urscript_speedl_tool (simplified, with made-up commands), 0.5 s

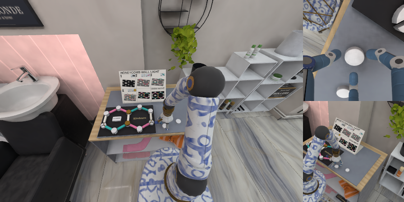R 108 705 403, 0 100 0, -7 0 100, 52, tips 0 -33 147, 29 17 147, -29 17 147. Base. Head -4 47. Camera 748, 0 73 68, 100 0 0

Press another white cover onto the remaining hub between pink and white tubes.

speedl(in_tool([0.000, 0.004, 0.035, 0.00, 0.00, 0.00]), a=5)
rq_move(163)
set_thumb([0.000, 0.000, 0.000])
set_index([0.000, 0.000, 0.000])
set_middle([0.000, 0.000, 0.000])
set_base([0.000, 0.000, 0.000])
set_head([0.00, 0.00])
